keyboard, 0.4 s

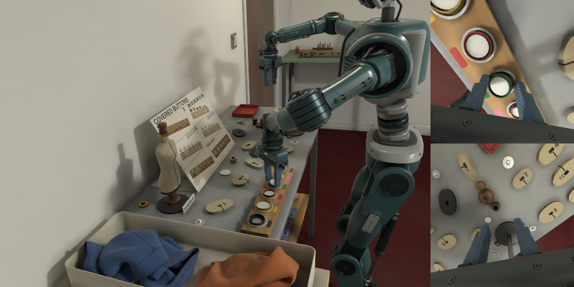R 232 447 1687, -1 100 0, 80 0 61, 38. L 150 621 1065, 1 100 -1, -45 1 89, 42. Base. Camera 661, -3 40 91, 100 8 0

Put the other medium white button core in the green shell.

L> a8 r25 w7 e6 x1
